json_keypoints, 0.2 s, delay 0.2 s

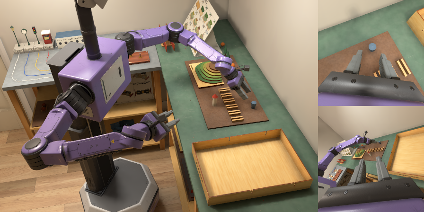R 505 -215 1215, 32 90 -30, 81 -42 -40, 30. L 703 338 944, 63 1 -77, -7 -100 -7, 46. Base. Camera 832 -1014 2053, -32 67 -67, 92 38 -6
{"right": {"points": [466.5, -322.7, 1251.2, 484.5, -204.4, 1224.5, 524.8, -225.5, 1204.6]}, "left": {"points": [626.4, 337.5, 1037.0, 700.2, 305.2, 942.0, 705.0, 371.2, 946.5]}, "base": [0.0, 0.0, 0.000]}

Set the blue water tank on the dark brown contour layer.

{"right": {"points": [466.3, -322.6, 1251.4, 484.2, -204.4, 1224.8, 524.5, -225.3, 1204.9]}, "left": {"points": [639.8, 337.8, 1029.9, 711.7, 301.0, 935.2, 715.0, 367.4, 935.2]}}
